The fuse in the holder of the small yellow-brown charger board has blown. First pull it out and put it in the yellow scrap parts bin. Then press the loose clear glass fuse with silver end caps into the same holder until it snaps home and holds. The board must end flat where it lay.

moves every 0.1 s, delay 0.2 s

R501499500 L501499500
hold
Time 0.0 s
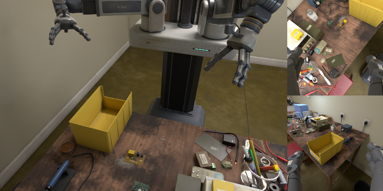C538 R419584455536532412410487458126t500425646i512574647m488574647e422566514 L561585385454580463467523591126t500575645i512426647m488426647e589543432

L500499501
R500499501 L500499501
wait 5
R501499499500499501500 L500499500t500499500i500501500m500501500
R506500493499497505500 L498501498501499500500t500491500i500509500m500509500
R512502485499494510500 L496503496501497500500t500488500i500512500m500512500
R519504475499490515500 L493505494502495500500t500489500i500511500m500511500
R523505468498487520500 L492506493502494500500t500492500i500511500m500511500
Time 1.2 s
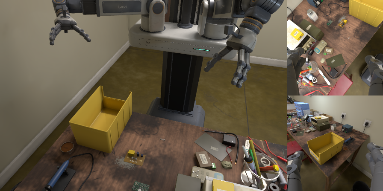C538 R422585452537534414413481455126t500425646i512574647m488574647e423565511 L560585384454581463465523591117t500567646i512434647m488434647e588544431

R527506463497485524500 L491508491502494500500t500493500i500511500m500511500
R531507461496484526500 L489509490503493500500t500494500i500511500m500511500
R533506462496483526500 L487510487503491500500t500494500i500511500m500511500
R534505465495482525500 L485511486504491500500t500494500i500511497m500511497
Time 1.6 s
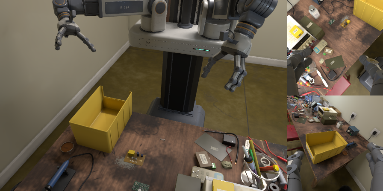C538 R432588437542544421435454440126t500425646i512574647m488574647e429563496 L556589380458582462457519588094t500558646i512447647m488447647e584546428

R535504467494482525500 L484512485504490500500t500493500i500511493m500511493
R535504468494482525500 L483513485504489500500t500492500i500512487m500512487
R536504470493481524500 L483513485504489500500t500491497i500512486m500512486
R537503472493481524500 L483513484505489500500t500491494i500511491m500511491
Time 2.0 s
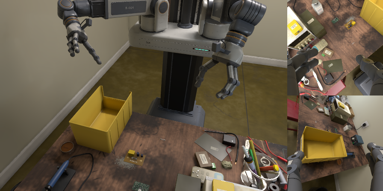C538 R445590425544553427468434432126t500425646i512574647m488574647e437561485 L550594375463584461446515583075t500551646i512460642m488460642e578547424

R538502474492480523500 L483513484505489500500t500491491i500511496m500511496
R538501475492480523500 L482513484504489500500t500490488i500509499m500509499
R538500476491480522500 L483513484504489500500t500489489i500506499m500506499
R539499478491480522500 L483513484504489500500t500491492
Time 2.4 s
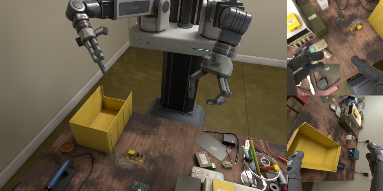C538 R460592413544561434511423437126t500425646i512574647m488574647e449558472 L543600368469587462434509574049t500539639i512474631m488474631e569551417

R540499480491480522500 L483513484504489500500t500493497
R540498482490479522500 L482513484505489500500t500494499
R541497483490479521500 L482513484505489500500t500495500
R541497484490479521500 L482514485504489500500t500496500
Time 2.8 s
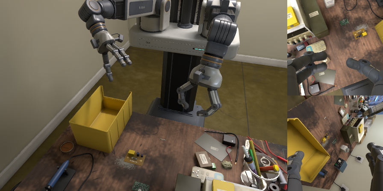C538 R476593403542567439552427456126t500425646i512574647m488574647e462556463 L536606361475589463423505563034t500528629i512478631m488478631e560554409

R542496485489479520500 L483515487503490499500
R543495487488479520500 L483515490503491500500
R543494489488479520500 L483517493503493500500
R542496489489479519500 L484517496502495500500
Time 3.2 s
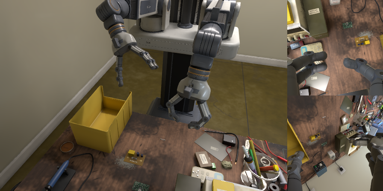C538 R493592396539571441581443486126t500425646i512574647m488574647e477554456 L529612355481592465414502551029t500524629i512478630m488478630e550558401

R537508484490480518500 L486517499501497500500
R529522478491483515500 L487516502
R513538473494490509500 L488515503500499500500
R499548471 L490514504
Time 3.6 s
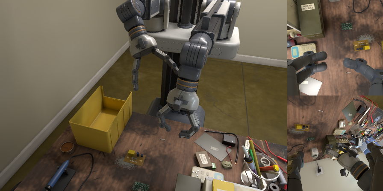C538 R509594390537572441593468519126t500425646i512574647m488574647e491553451 L522620353483593466411500546029t500524629i512478630m488478630e542564397

R491553471 L491513504
R490553472 L491511504
R490549474 L492509503
R492544477 L494508503
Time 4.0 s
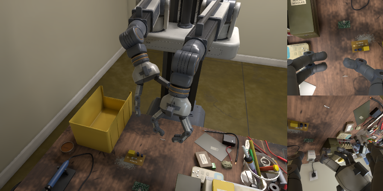C538 R508617376537572441593473526126t500425646i512574647m488574647e491572437 L517627354484593466411500545029t500524629i512478630m488478630e538570398

R493536481 L495506503
R495529484 L496505503
R496520488 L496504502
R497514492 L497503502
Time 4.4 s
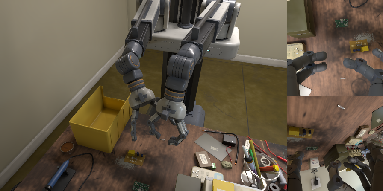C538 R506632368537572441593473525126t500425646i512574647m488574647e489583429 L515630355483593466411500545029t500524629i512478630m488478630e536572399

R499507497 L499501502
R500501500
hold
hold
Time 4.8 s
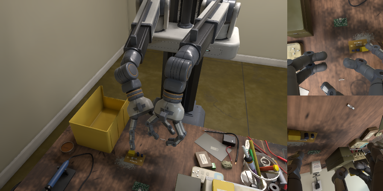C538 R504638365537572441593473525126t500425646i512574647m488574647e488589425 L514632355483593466411500545029t500524629i512478630m488478630e535574399

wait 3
R501497501 L500497501
hold
hold
R500498501
hold
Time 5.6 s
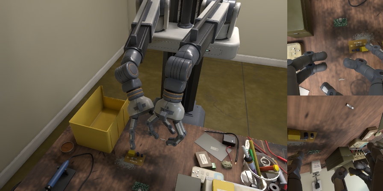C538 R505637365537572441593473525126t500425646i512574647m488574647e488589425 L514631355483593466411500545029t500524629i512478630m488478630e535574399

R500499502
R499503503
R497507504
R496509504
R496510504500501500500
R497510503
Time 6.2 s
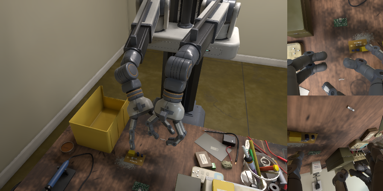C538 R504639366537572441593473525126t500425646i512574647m488574647e487591426 L514631355483593466411500545029t500524629i512478630m488478630e535574399

R499510501 L500499502
R500509501 L497502504502500499500
R501507502 L493505506505500498500
R504503506 L488509508508501496500
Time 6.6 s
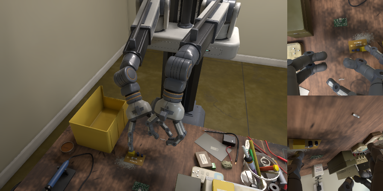C538 R503643366536572441593473524126t500425646i512574647m488574647e487594427 L514631356483593466411500545029t500524629i512478630m488478630e535574399

R508502511 L485513511510501495500
R512502516 L482516512511501494500
R515501519 L482516513512500494500
R516501521 L483515512511500494500
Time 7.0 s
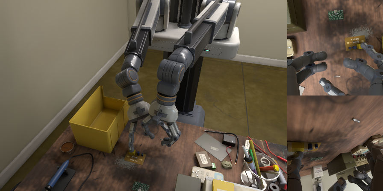C538 R504645368535572440594475525126t500423645i512574647m488574647e488595429 L510636359488596476411500546029t500524629i512478630m488478630e529575396

R515501520t500503501 L485514511510500495500
R512501516 L487512509508500496500
R510501512t500504502 L489509507507501497500
R507501508 L492506506506501498500
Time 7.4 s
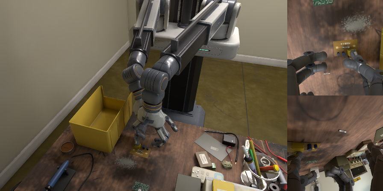C538 R510645376535572440594475525126t500423645i512574647m488574647e494595438 L502643364497600493411500546029t500524629i512478630m488478630e516581390

Rt500504502 L495504505504500498500
Rt500504502
R501501501t500505502 L499500501
hold
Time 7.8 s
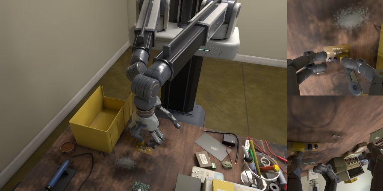C538 R512645379535572440594475525126t500423645i512574647m488574647e495595439 L499646367500600500411500546029t500524629i512478630m488478630e512583388

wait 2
R502504501
R502507501
R502509501
R502511501t500504501
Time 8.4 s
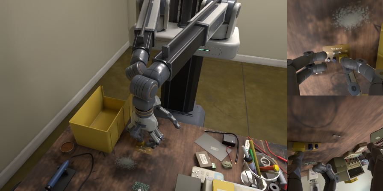C538 R512645379534572440594476525126t500425646i512574647m488574647e495595439 L499646367500600500411500546029t500524629i512478630m488478630e512583388

R502512501t500504501
R502512501
R502512500
R502513500
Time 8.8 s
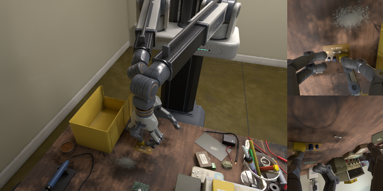C538 R512646379532572438595479525126t500425645i512574647m488574647e496595440 L499646367500600500411500546029t500524629i512478630m488478630e512583388

hold
R502514500
hold
hold
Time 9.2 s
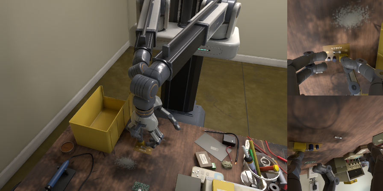C538 R512646379531572438595481525126t500425645i512574647m488574647e497596440 L499646367500600500411500546029t500524629i512478630m488478630e512583388

R501514500t500504502
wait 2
L498507498501501500500
L497515498501502500500
R501515500 L496519497500503500500
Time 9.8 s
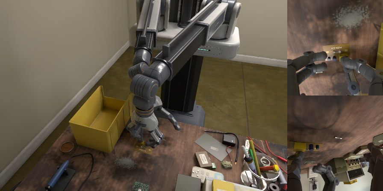C538 R512647379530572438595482525126t500425646i512574647m488574647e497596440 L499646367500600500411500546029t500524629i512478630m488478630e512583388

L496518497500503500500
L497515498
Rt500503501 L499513499
L500509500
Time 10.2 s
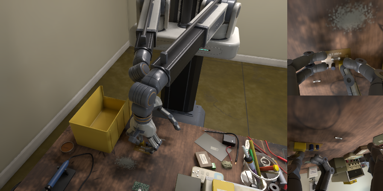C538 R512647379530572437595482526126t500426646i512574647m488574647e497596441 L498654366500600501413500550029t500523629i512478630m488478630e510590387

Rt500502501 L500506499
L499505499
L499504499
hold
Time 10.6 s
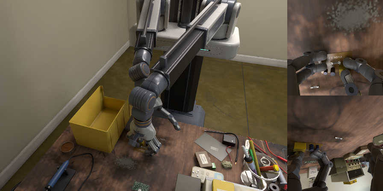C538 R512647379530572437595482526126t500425646i512574647m488574647e497596441 L498657366500600500413500550029t500523629i512478630m488478630e510592387

hold
R501515500 Lt500496500i500505500m500505500
hold
Li500505500
Lt500497500i500505500m500504500
Li500505500m500504500
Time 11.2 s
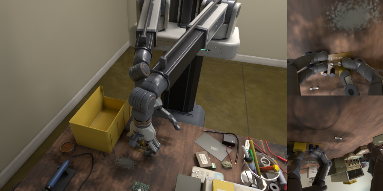C538 R512647379530572437595482526126t500425646i512574647m488574647e497596441 L498657366500600500413500550023t500521629i512481630m488481630e510593387

Lt500497500i500505500m500504500
Lt500497500i500505500m500504500
Lt500501500i500505500m500499500
Li500505500
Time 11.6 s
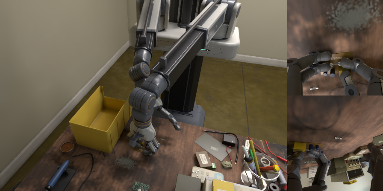C538 R512647379530572437595482526126t500425645i512574647m488574647e497596441 L498657366500600500413500550016t500518629i512486630m488485630e510593387

Rt500502501 Li500505500
Li500504500
Lt500499500i500499500
Lt500494498i500502499m500504499
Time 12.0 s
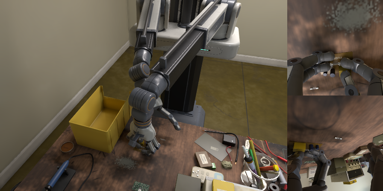C538 R512647379530572437595482526126t500425645i512574647m488574647e497596441 L498657366500600500413500550014t500519629i512492630m488484630e510593387

Lt500489496i500505497m500508497
Lt500487493i500508495m500510495
Lt500489494
Lt500488494i500505498m500512495
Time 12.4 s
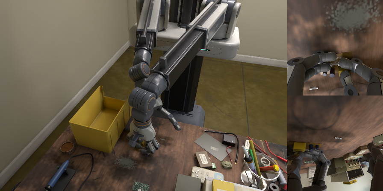C538 R512647379530572437595482526126t500425646i512574647m488574647e497596441 L498657366500600500413500550008t500516629i512496628m488485630e510593387

hold
hold
Lm500513494
hold
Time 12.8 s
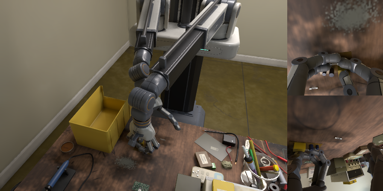C538 R512647379530572437595482526126t500425646i512574647m488574647e497596441 L497657366500600500413500550005t500514629i512502626m488484631e510593387

hold
L501501499
L501499499
L501498499
L501497499
L501497499
L501496499t500487492i500503500m500515493
hold
L501496499t500489493i500501500m500513493
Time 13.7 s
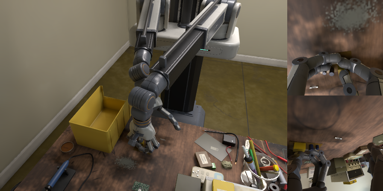C538 R512647379530572437595482526126t500425646i512574647m488574647e497596441 L497657367500600500413500550003t500514630i512502626m488485631e510592387

L501496499t500492495i500499501m500511494
L501495498t500494497i500497502m500509495
Lt500496498i500496503m500508496
L501495499
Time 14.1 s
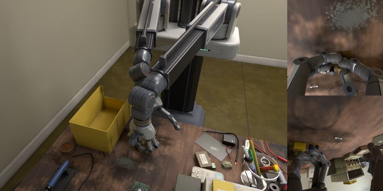C538 R512647379530572437595482526126t500425646i512574647m488574647e497596441 L498656367500600500413500550003t500514630i512503627m488485632e510592387

hold
L500497499m500507496
L500497499t500493496i500501500m500504499
Lm500502500
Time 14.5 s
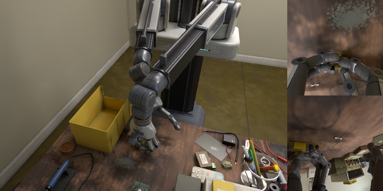C538 R512647379530572437595482526126t500425646i512574647m488574647e497596441 L498655366500600500413500550003t500514631i512499629m488489630e510591387

Rt500501500 L501497499t500493496i500502499m500502500
L501496500t500493496i500500499m500502500
L501496500t500493495i500501499m500503499
L501496500t500493495
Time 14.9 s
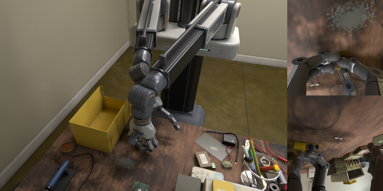C538 R512647379530572437595483526126t500425646i512574647m488574647e497596441 L498655366500600500413500550000t500512631i512500629m488493629e510590387

Rt500502501 Lt500494496m500503499
Li500502499
Rt500503502 Lt500495497i500503498m500502499
R501515500t500504502 Lt500495497m500502499
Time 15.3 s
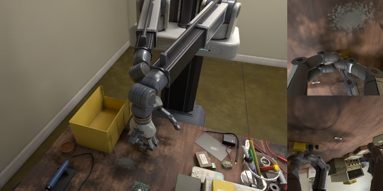C538 R512647379530572437595482526126t500425645i512574647m488574647e497596441 L498653366500600500413500550000t500506628i512499629m488496628e511589387

Lt500497499i500501500m500501500
Rt500504502 Lt500501501i500498502m500498502
Rt500505502 Li500498501
L500500499m500498501
L499500499t500499500i500501500m500499500
L499500499t500497498i500503499m500502499
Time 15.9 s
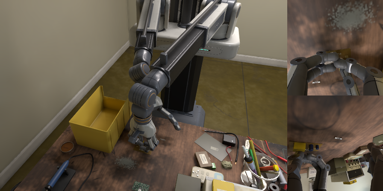C538 R512647379530572437595483526126t500425646i512574647m488574647e497596441 L498653366500600501413500550000t500507628i512497629m488495630e511589387

L499499499t500501500i500500501m500499500
Lt500501500m500499500
Lm500499500
hold
Lt500496498i500502498m500503499
Lt500492495i500506496m500506497
Lt500491494i500507495m500507496
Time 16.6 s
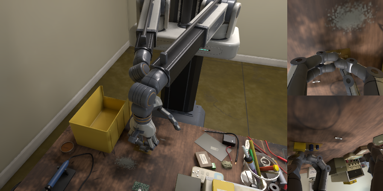C538 R512647379530572437595483526126t500425646i512574647m488574647e497596441 L498653366500600500413500550000t500507629i512498630m488494630e511589387

Lt500496497i500504498m500503498
L499501498t500501500i500500501m500499500
L499502498t500502501i500499501m500498501
L499503498t500502501i500498500m500498501
Rt500505502 Li500499500m500499501
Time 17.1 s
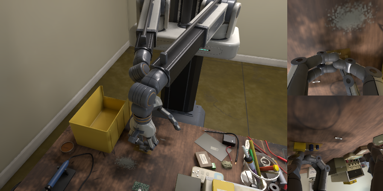C538 R512647379530572437595483526126t500425646i512574647m488574647e497596441 L498653366500600500413500550000t500506627i512498629m488496629e510589387

hold
hold
L500499499m500499500
L500497499t500505501i500494501m500494501
L500497499t500513503i500485501m500487501
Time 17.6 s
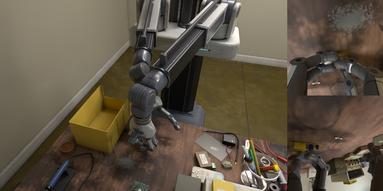C538 R512647379530572437595483526126t500425646i512574647m488574647e497596441 L498653366500600500413500550000t500507628i512497629m488495630e510589387

L499497500t500516502i500482501m500485501
L499497500m500488500
L499497500t500506499i500492500m500493500
L500498499
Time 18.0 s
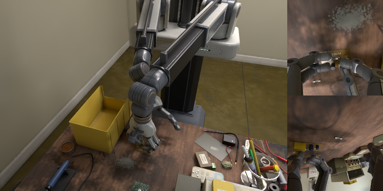C538 R512647379530572437595483526126t500425646i512574647m488574647e497596441 L498652366500600500413500550020t500520630i512483631m488483631e510588387

L500498499
L500498499
hold
L499499500
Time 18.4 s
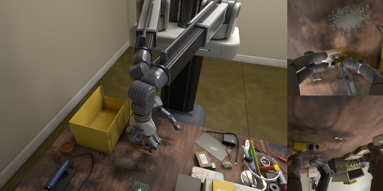C538 R512647379530572437595483526126t500425646i512574647m488574647e497596441 L498651366500600500413500550028t500523629i512478630m488478630e510587387

L499499500
hold
L500500499
hold
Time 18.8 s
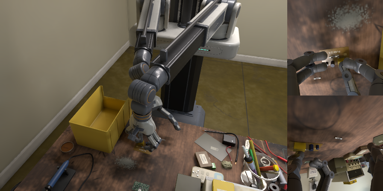C538 R512647379530572437595483526126t500425646i512574647m488574647e497596441 L498650366500600500413500550028t500523629i512478630m488478630e510586387

hold
Rt500506502 L500509498499502499500
L500516497499504499500
L500516498
L500512499500502500500
L500508500
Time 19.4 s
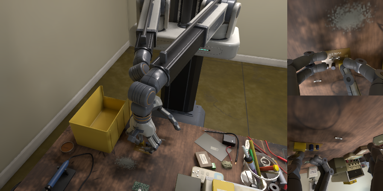C538 R512647379530572437595483526126t500426646i512574647m488574647e497596441 L498653366501600499415501552028t500523629i512478630m488478630e510589387

Rt500506503 L500506500
L500505500
L499504500
L499503499
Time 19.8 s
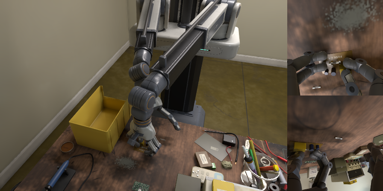C538 R512647379530572437595483525126t500426646i512574647m488574647e497596441 L498657366501600499415501553028t500523629i512478630m488478630e510592387

Rt500506502
hold
Rt500505502
Lt500495501i500504500m500504501
Lt500494500i500505500
Rt500504502 Lm500505500
Rt500504501 Lt500497500i500505500m500505500
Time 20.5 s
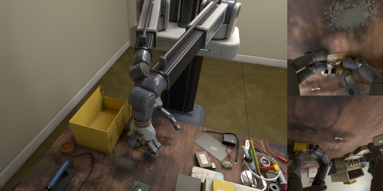C538 R512647379530572437595483526126t500425646i512574647m488574647e497596441 L498657366500600499415501553025t500521629i512480630m488479630e510593387

Lt500503500i500505500m500505500
Li500505500m500499500
Rt500503501 Li500505500
Li500505500
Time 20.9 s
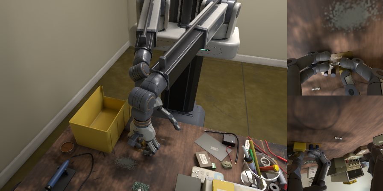C538 R512647379530572437595483526126t500425646i512574647m488574647e497596441 L498657366501600499415501553018t500518629i512485630m488483630e510593387

Li500505500m500499501
Li500505500
Rt500504502 Li500505500
Lt500499501i500500501
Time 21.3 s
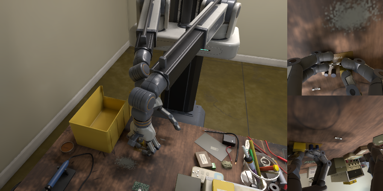C538 R512647379530572437595483526126t500425645i512574647m488574647e497596441 L498657366501600499415501553017t500520629i512490630m488482630e510593387

Lt500496500i500500499m500501500
Lt500494498i500501498m500503499
Lt500493497i500503497m500505498
Li500503498
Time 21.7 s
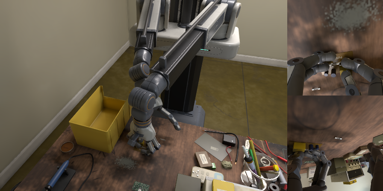C538 R512647379530572437595483526126t500425646i512574647m488574647e497596441 L498657366501600499415501553015t500519629i512493630m488482630e510593387

Lt500494498i500503499m500506498
L500501499
hold
Li500501500m500507498
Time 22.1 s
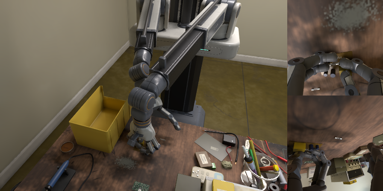C538 R512647379530572437595483526126t500425646i512574647m488574647e497596441 L498657366501600499416501553010t500517629i512497628m488482630e510593387

hold
Rt500503501
Lt500494497
hold
hold
hold
hold
Lm500506498
Rt500504502
hold
hold
hold
hold
hold
hold
Rt500503501
hold
hold
hold
hold
Rt500503501
hold
hold
hold
hold
Rt500504502
hold
hold
Rt500505502
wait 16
Lm500506499
hold
hold
hold
L500502499500497500500t500497498m500503499
L500502498500495500500t500500499m500501500
Lt500502500i500498500m500499500
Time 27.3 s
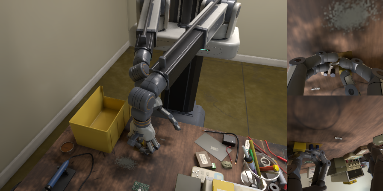C538 R512647379530572437595483526126t500425646i512574647m488574647e497596441 L498657366501600499415501553009t500516629i512498628m488483630e510593387

Lt500503500i500497500m500497500
Lt500504500i500495500m500495500
Lt500505500i500489501m500493500
Lt500505501i500486502m500493501
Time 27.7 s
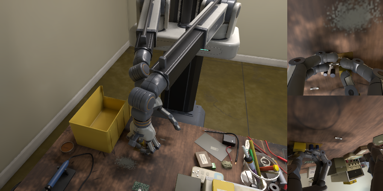C538 R512647379530572437595483526126t500425646i512574647m488574647e497596441 L498657366501600499413501550013t500519629i512496628m488482630e510593387

Li500488502m500493501
Rt500505502 Lt500494501i500502502m500502501
Lt500492501i500503501
Lt500493501i500504501
